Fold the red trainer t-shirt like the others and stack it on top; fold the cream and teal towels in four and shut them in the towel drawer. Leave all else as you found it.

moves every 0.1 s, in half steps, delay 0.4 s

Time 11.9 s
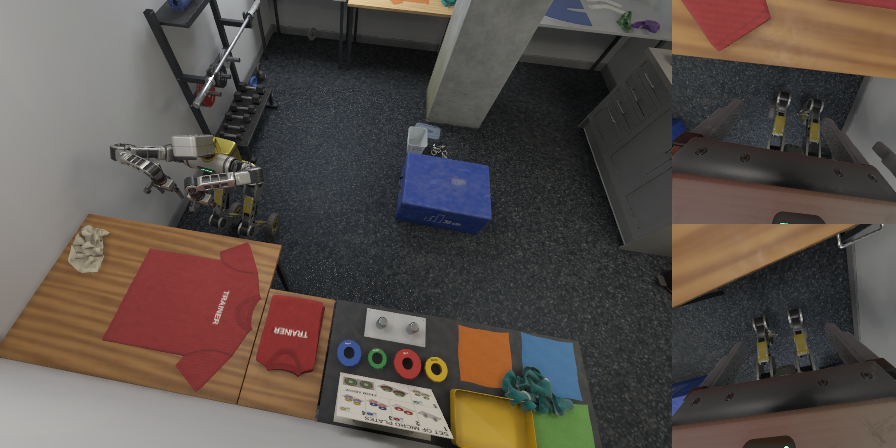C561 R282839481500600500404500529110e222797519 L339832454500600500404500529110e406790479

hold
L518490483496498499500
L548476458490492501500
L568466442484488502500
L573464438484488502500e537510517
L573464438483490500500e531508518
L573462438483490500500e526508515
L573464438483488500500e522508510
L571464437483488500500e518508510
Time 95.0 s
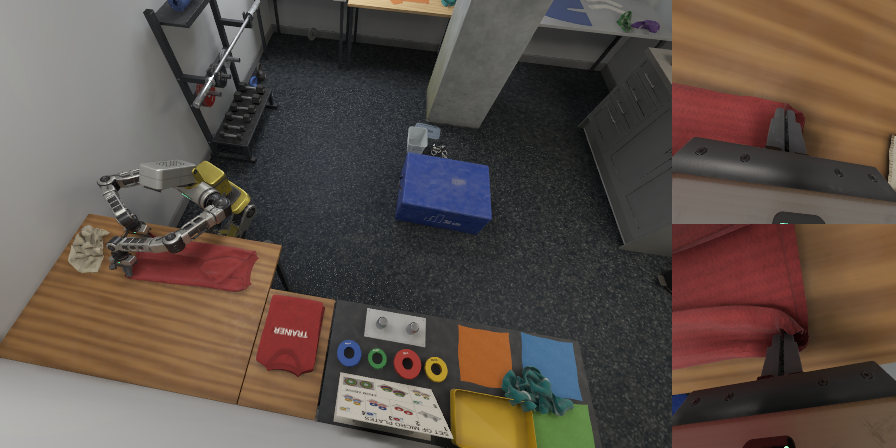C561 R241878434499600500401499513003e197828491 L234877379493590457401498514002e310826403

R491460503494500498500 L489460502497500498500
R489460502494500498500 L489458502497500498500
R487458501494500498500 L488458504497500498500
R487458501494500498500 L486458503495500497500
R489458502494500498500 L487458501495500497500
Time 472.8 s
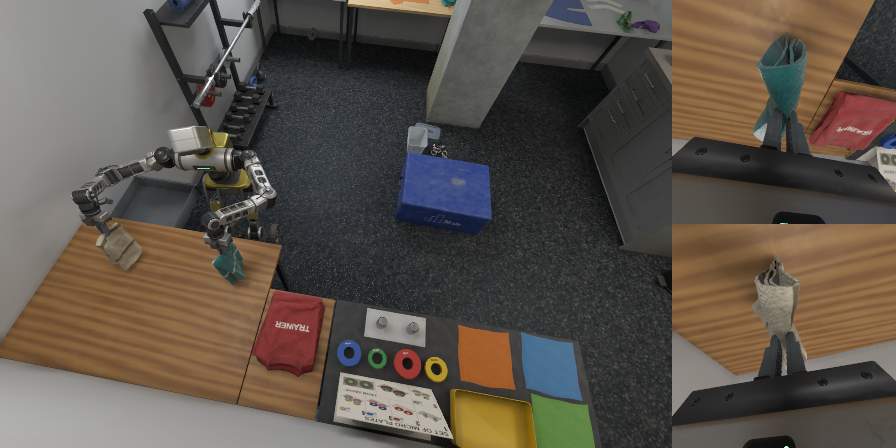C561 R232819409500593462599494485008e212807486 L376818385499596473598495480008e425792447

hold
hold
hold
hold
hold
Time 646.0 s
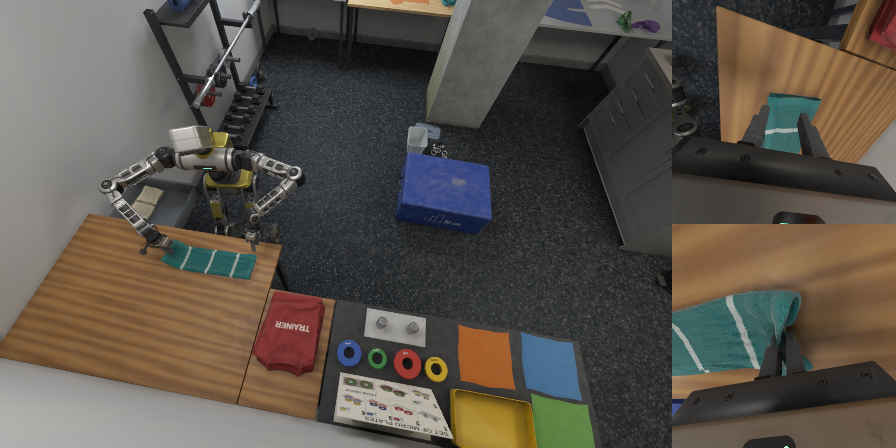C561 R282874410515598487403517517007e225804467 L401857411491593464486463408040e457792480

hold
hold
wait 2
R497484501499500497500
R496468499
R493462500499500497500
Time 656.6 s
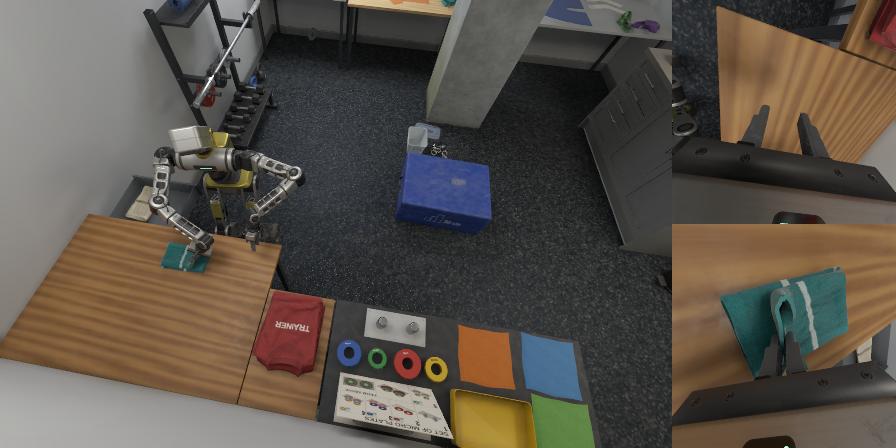C561 R318871403445583498417446515007e292804443 L401857411491593464486463408040e457793480

hold
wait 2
R508498498
R516496494501500503500
R522496493
R521498495501500503500
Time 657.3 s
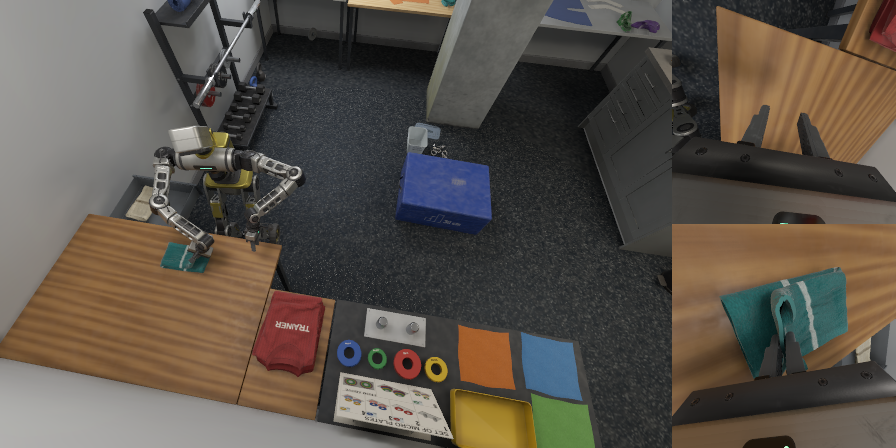C561 R318871403445583499417445514007e292804443 L401857411491593464486463408040e457793480

R515504496501500503500
R511510498501498503500
R509514497501498503500
R509514497501500503500
R507514497
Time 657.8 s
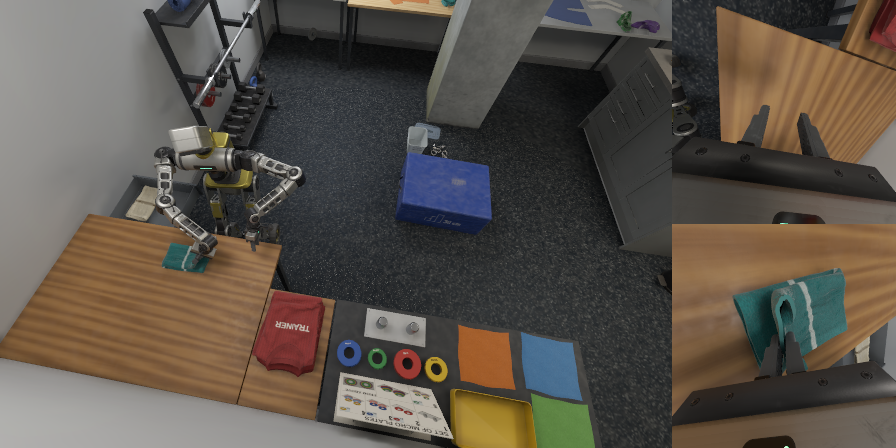C561 R323870402443582499418444514007e298805445 L401857411491593464486463408040e457793480

R503516499
R502516501
R503516499
hold
hold
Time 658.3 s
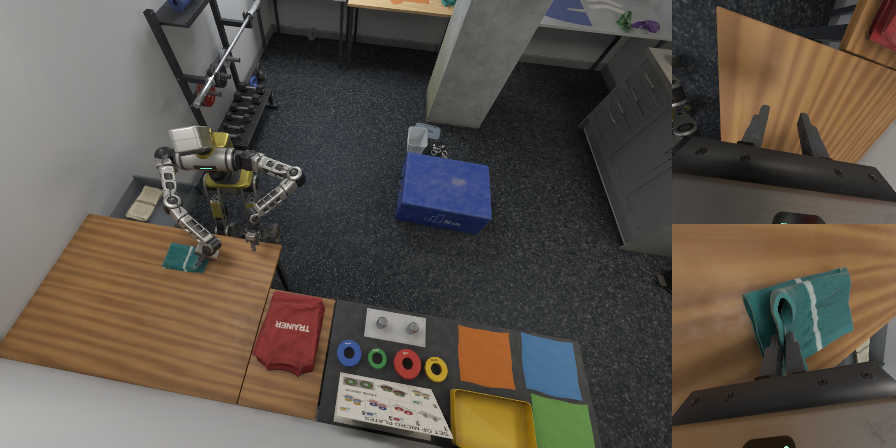C561 R325875401442581500419442514007e305810447 L401857411491593464486463408040e457793480

hold
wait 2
R499500502499500497509
R499500502498500492519
R500500500498500489500
R501500498497500486500
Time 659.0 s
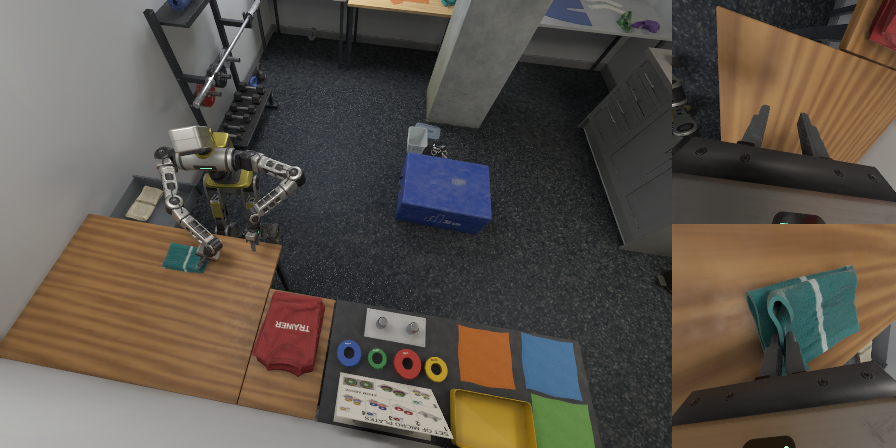C561 R325877401442581500419442514007e306811447 L401857411491593464486463408040e457793480

R504502501497502483500
R507502500498502482500
R514504500498500482500
R522504500498500482500
R526504498498500482500
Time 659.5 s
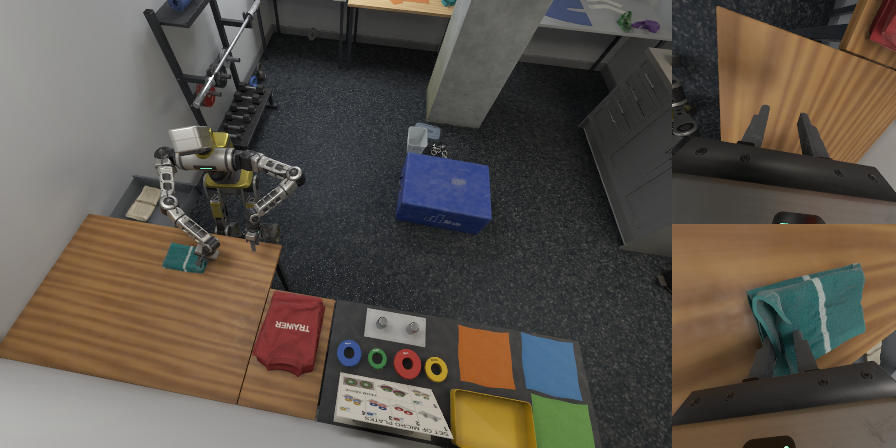C561 R325877401450586498414450515026e298808445 L401857411491593464486463408040e457793480

R526502498497500483500
R526502498497500483500
R528500497497500483500
R528498497497500486500
R526498498498500489500
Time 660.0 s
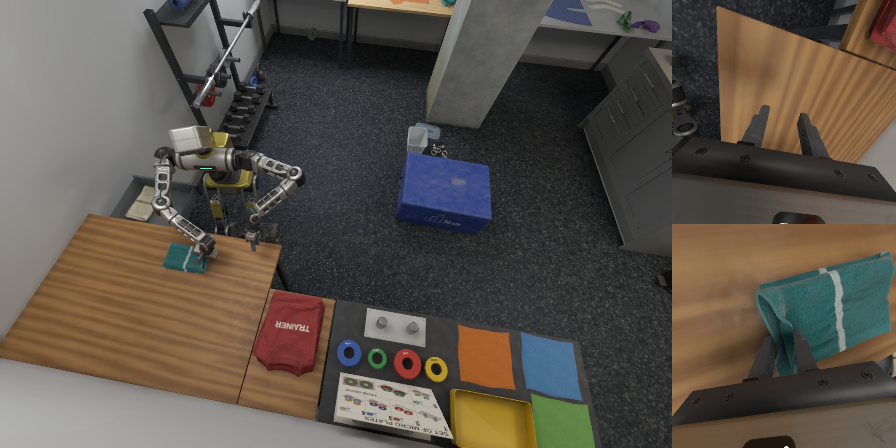C561 R330877401464593496408465516026e293808444 L401857411491593464486463408040e457793480

R520492499498500489500
R513484499498500492500
R510480499499500494500
R512480501499500494500
R510482499499500494500
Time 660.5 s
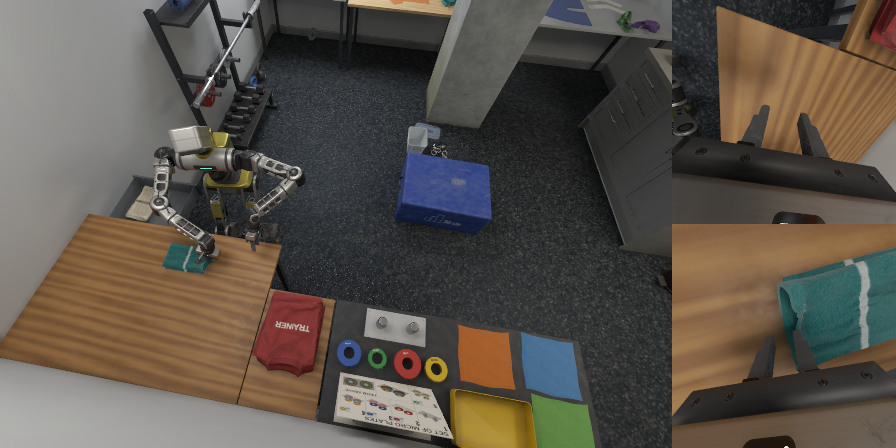C561 R338877400477597493404479517026e291807443 L401857411491593464486463408040e457793480

R510482499499500494500
R504478501500500493500
R499474502499500494500
R494474501499500494500
R495476504499500494500
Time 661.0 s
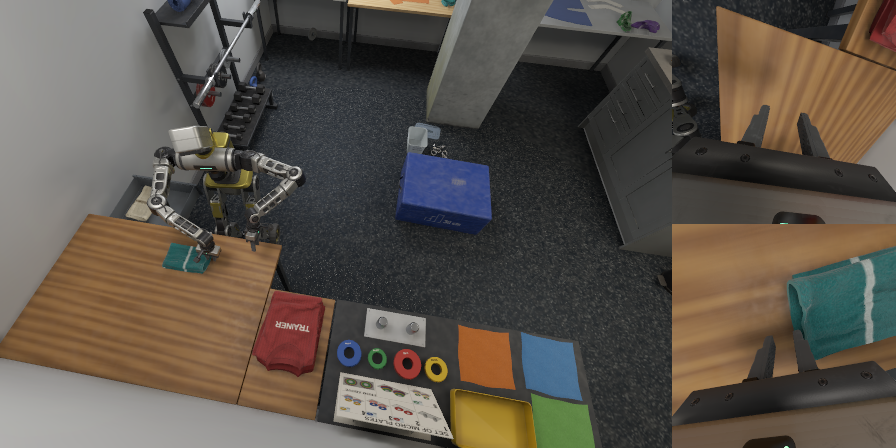C561 R340872400483598492403485517026e290805443 L401857411491593464486463408040e457793480

R493476503499500494500
R494476501499500494500
R494476501501500496500
R495476504501500496500
R493474503499500494500
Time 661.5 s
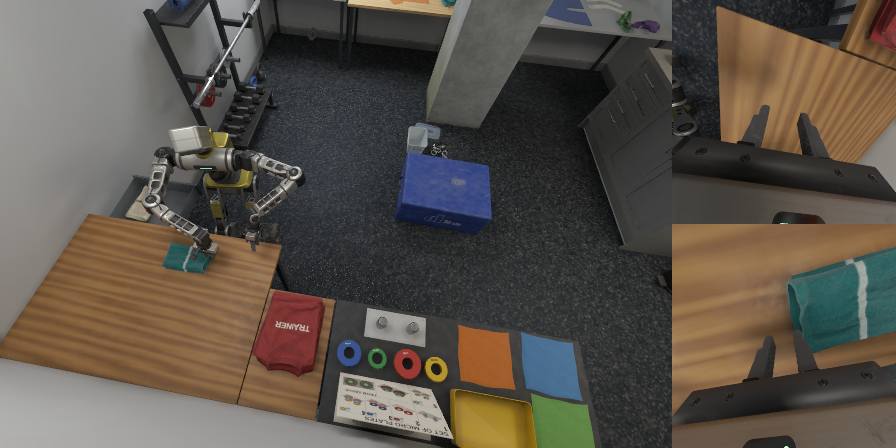C561 R340866401488599491402490517026e285802443 L401857411491593464486463408040e457793480

R496476502499500494500
R497486501
hold
hold
R467486509497512493500e455482503
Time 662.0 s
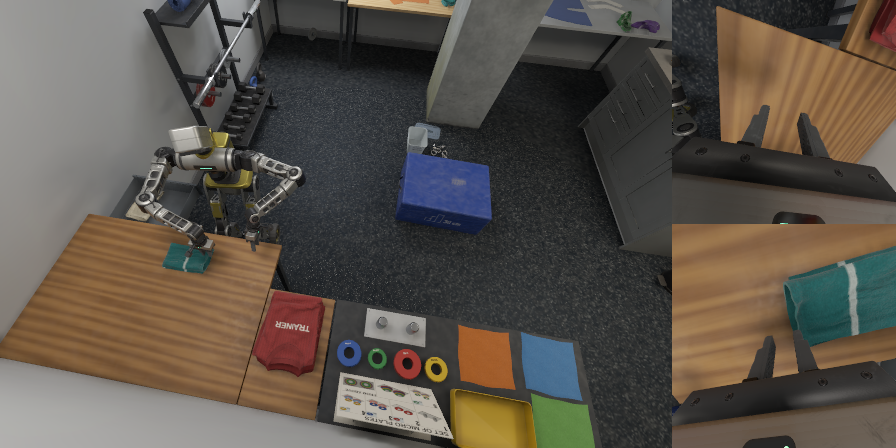C561 R338859401494599490402496517026e279798443 L401857411491593464486463408040e457793480

R436472517496524488503e411476510
R419464520494528484500
R422466520494528484500
R423464518496530485500
R422466520497530486500
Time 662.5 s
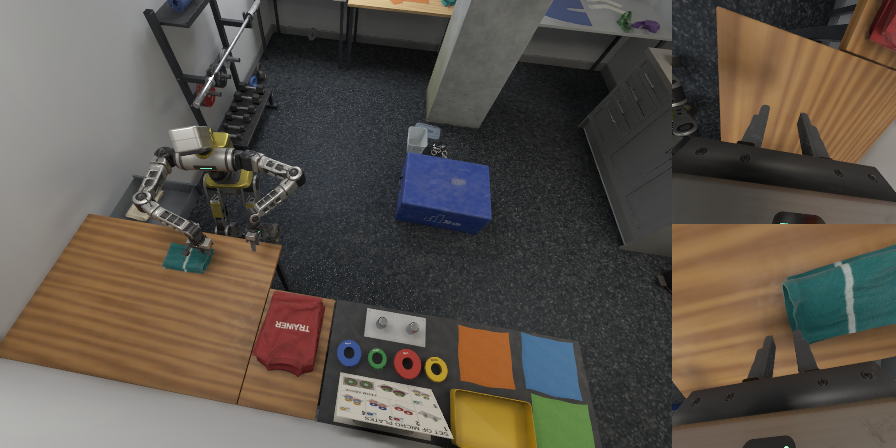C561 R336856402496599490402498520026e275796443 L401857411491593464486463408040e457792480

R422470520495528487500
R423474518495528487500
R426482517499528487500
R428490517501530488500
R429496515502530489500
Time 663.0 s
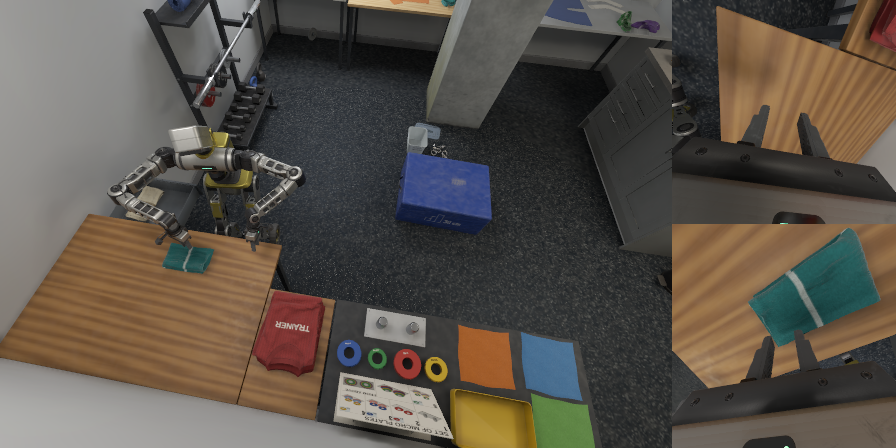C561 R314847408507599484412513546029e247792451 L401857411491593464486463408040e457792480

R429498515502528489500
R429500515502528489500
R429502515501528491500
R429502515501530491500
R431500514501530488500e460506563
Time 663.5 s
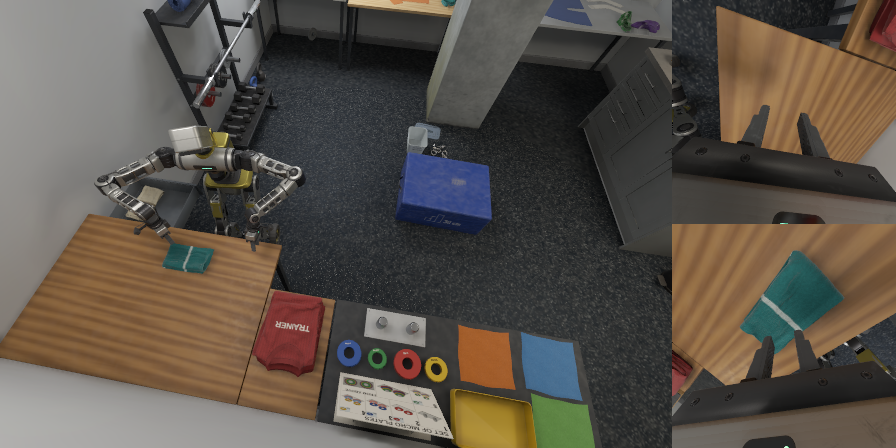C561 R294842412513597479430524567029e228793465 L401857411491593464486463408040e457792480

R431500514501528488500e464506565
R429500515502528489500e470506562
R429500515502528489500
R429498515501528488500
R429500515499530490500
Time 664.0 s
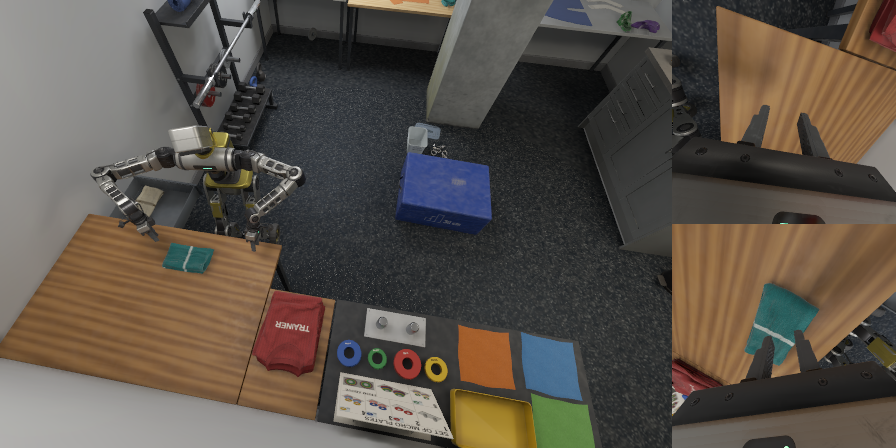C561 R273842417518595475456530585029e213796485 L401857411491593464486463408040e457792480

R435500514501528491500
R460500509502516494500
R486500503
hold
hold
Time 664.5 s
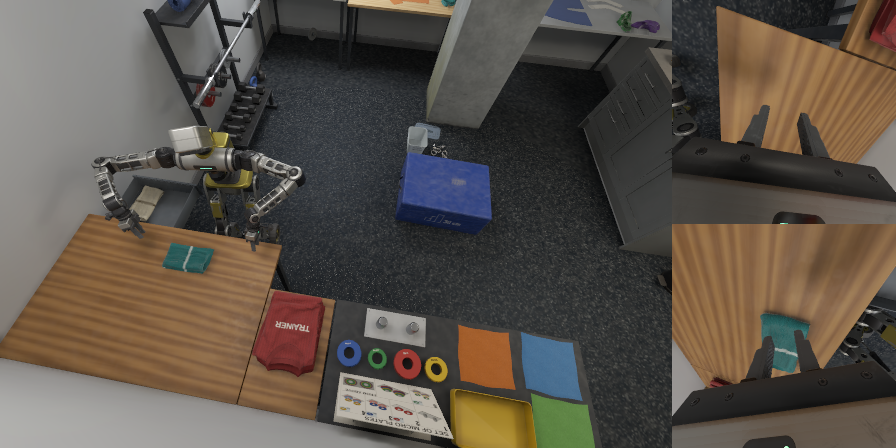C561 R256842421520594471481533593029e208799499 L401857411491593464486463408040e457793480

L478500497502512497503
L458500494502524494504
L451500491503530492500
L452500492504530493500
L452500492504528493500
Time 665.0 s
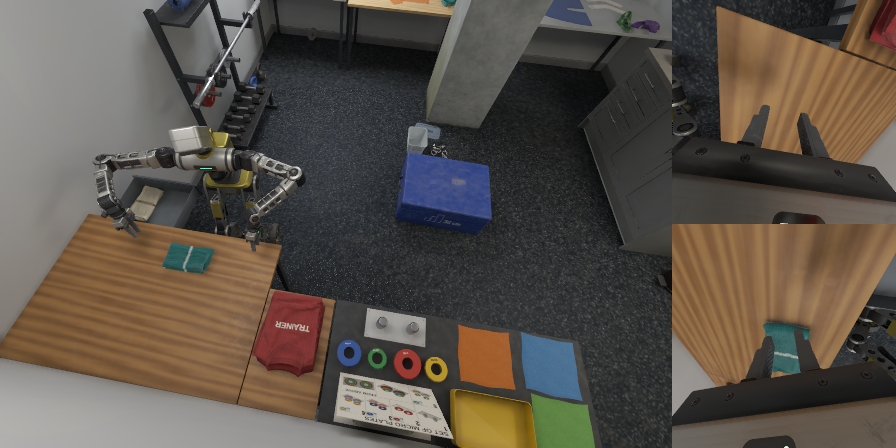C561 R251842422521593470489532594029e207800502 L401857411491593464485463408040e456792479

L451500491503528492504
L451500491503528492500e466488460
L452500492503528495500e464486464
L452500492503530495500
L453500490503530492505
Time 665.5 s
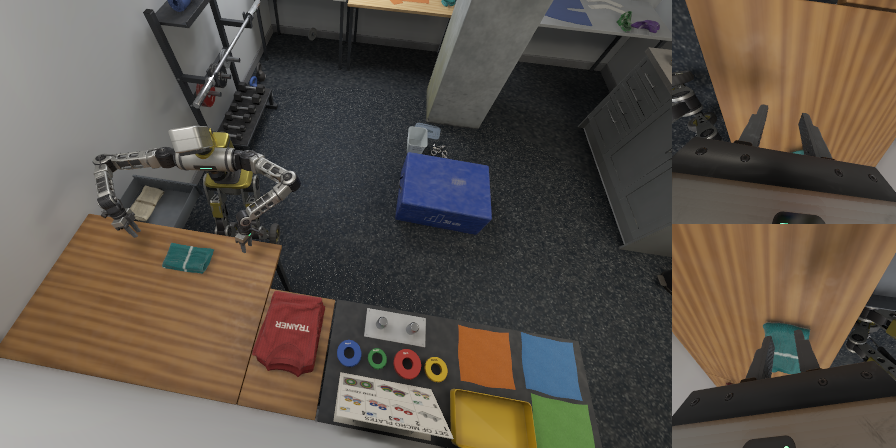C561 R251842422521593470489532594029e207800502 L387857409489595470458468415048e448790468

L452500492503528492500
L452500492503528492500
L452500492503528492500
L452504492504528493503
L452508492503530495500
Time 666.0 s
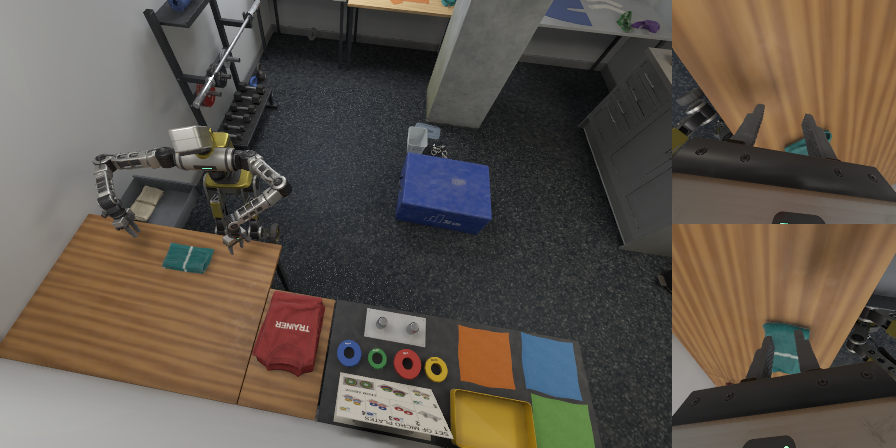C561 R251842422521593470489532594029e207800502 L376858407488596475437473427053e440787460

L454510493502530497500
L456514494501530498500
L454516493501530498504
L454516493501528498500
L453516495502528497500
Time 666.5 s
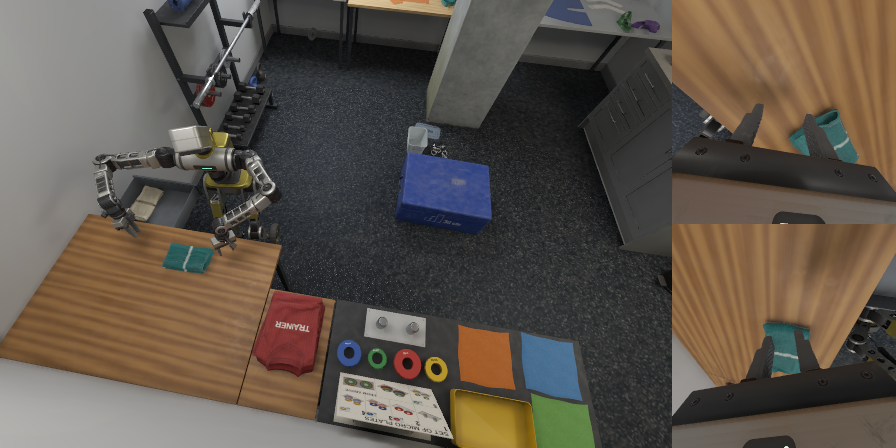C561 R250842422521593470489532594029e207800502 L361859404488598482416480449056e427788450

L453516495502530497500
L453516495502530497503e453508483
L456514494501530498500
L456516494501530498500
L454516493502530497500
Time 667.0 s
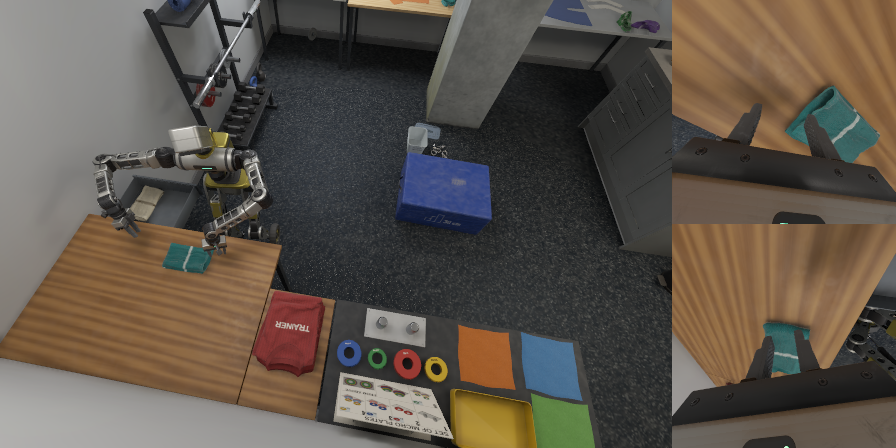C561 R251842422521593470489532594029e207800502 L349863403486598488405484474060e415792444

L453516495502528497503
L459518496501528498500
L466524497501528498500
L476530496501518498500
L485536497
